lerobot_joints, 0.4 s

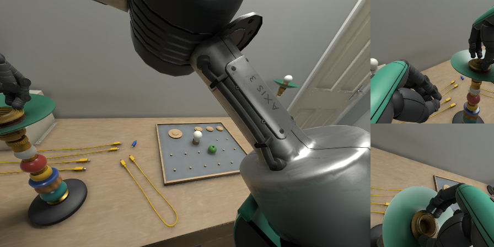R joints 140 -5 -103 67 97 -112 117, 526 46 322, 0 -3 -100, 56 -83 2, 38, tips 15 20 124, 24 74 125, 6 73 126, -10 40 66, -22 40 60. L joints 76 47 -25 81 109 -87 -4, 565 210 317, -23 -57 -79, -73 63 -25, 0, tips 14 -42 123, 21 -52 125, 4 -52 125, -12 -51 122, -28 -53 109. Torso joints 163. Base. Head -41 24. Camera 174 -59 472, 58 -60 -55, -64 -76 15
{"right_j1.pos": 140.2, "right_j2.pos": -5.2, "right_j3.pos": -103.1, "right_j4.pos": 66.6, "right_j5.pos": 96.8, "right_j6.pos": -112.0, "right_j7.pos": 116.9, "right_grip.pos": 40, "right_thumb_x.pos": 14.9, "right_thumb_y.pos": 20.1, "right_thumb_z.pos": 124.2, "right_index_x.pos": 23.5, "right_index_y.pos": 74.1, "right_index_z.pos": 125.4, "right_middle_x.pos": 5.6, "right_middle_y.pos": 72.8, "right_middle_z.pos": 126.1, "right_ring_x.pos": -9.9, "right_ring_y.pos": 40.5, "right_ring_z.pos": 65.6, "right_little_x.pos": -21.5, "right_little_y.pos": 39.5, "right_little_z.pos": 59.7, "left_j1.pos": 75.9, "left_j2.pos": 47.1, "left_j3.pos": -24.8, "left_j4.pos": 81.0, "left_j5.pos": 108.7, "left_j6.pos": -87.0, "left_j7.pos": -4.0, "left_grip.pos": 0, "left_thumb_x.pos": 13.8, "left_thumb_y.pos": -42.5, "left_thumb_z.pos": 123.4, "left_index_x.pos": 21.2, "left_index_y.pos": -51.7, "left_index_z.pos": 125.4, "left_middle_x.pos": 3.7, "left_middle_y.pos": -51.7, "left_middle_z.pos": 124.9, "left_ring_x.pos": -12.4, "left_ring_y.pos": -51.0, "left_ring_z.pos": 121.8, "left_little_x.pos": -28.0, "left_little_y.pos": -53.1, "left_little_z.pos": 109.4, "t1.pos": 162.9, "forward.pos": 0.0, "left.pos": 0.0, "turn_left.pos": 0.0, "pan.pos": -40.9, "tilt.pos": 24.0}

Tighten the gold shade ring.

{"right_j1.pos": 136.5, "right_j2.pos": 16.5, "right_j3.pos": -93.9, "right_j4.pos": 92.9, "right_j5.pos": 85.0, "right_j6.pos": -86.4, "right_j7.pos": 77.6, "right_grip.pos": 41, "right_thumb_x.pos": 15.2, "right_thumb_y.pos": 19.0, "right_thumb_z.pos": 124.2, "right_index_x.pos": 23.5, "right_index_y.pos": 73.9, "right_index_z.pos": 125.3, "right_middle_x.pos": 6.6, "right_middle_y.pos": 73.4, "right_middle_z.pos": 125.1, "right_ring_x.pos": -10.0, "right_ring_y.pos": 40.6, "right_ring_z.pos": 65.6, "right_little_x.pos": -21.4, "right_little_y.pos": 39.5, "right_little_z.pos": 59.7, "left_j1.pos": 75.8, "left_j2.pos": 47.0, "left_j3.pos": -24.9, "left_j4.pos": 80.8, "left_j5.pos": 108.7, "left_j6.pos": -87.0, "left_j7.pos": -4.1, "left_grip.pos": 0, "left_thumb_x.pos": 15.0, "left_thumb_y.pos": -45.2, "left_thumb_z.pos": 122.9, "left_index_x.pos": 21.5, "left_index_y.pos": -49.8, "left_index_z.pos": 124.6, "left_middle_x.pos": 3.7, "left_middle_y.pos": -51.9, "left_middle_z.pos": 124.8, "left_ring_x.pos": -12.4, "left_ring_y.pos": -51.9, "left_ring_z.pos": 121.8, "left_little_x.pos": -27.9, "left_little_y.pos": -53.1, "left_little_z.pos": 109.4, "t1.pos": 163.3, "forward.pos": 0.1, "left.pos": 0.0, "turn_left.pos": 0.0, "pan.pos": -40.9, "tilt.pos": 23.9}
